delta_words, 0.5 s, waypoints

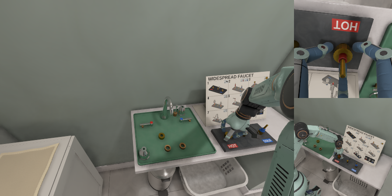R 431 556 376, 0 100 0, -96 0 27, 43, tips 0 -29 147, 25 14 146, -26 15 147. Base. Camera 604, 0 63 78, 100 0 0

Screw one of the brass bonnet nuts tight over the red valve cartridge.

R right 0 ccw 1 close 9t500505500i496498500m504498500 B500500500
